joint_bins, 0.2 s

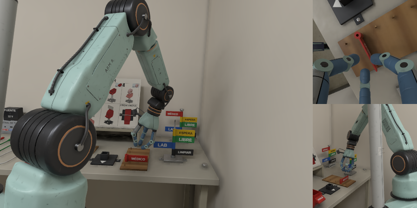R joints -7 23 105 22 53 19, 408 135 92, -19 30 -94, 86 -40 -30, 22, tips 0 -19 146, 17 10 147, -16 10 146. Torso joints 221. Base. Camera -239 -379 407, 82 55 -16, 56 -83 4

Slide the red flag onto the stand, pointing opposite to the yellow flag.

124 132 133 130 120 127 39 128 128 128 128 128 128 128 128 128 128 128 128 128
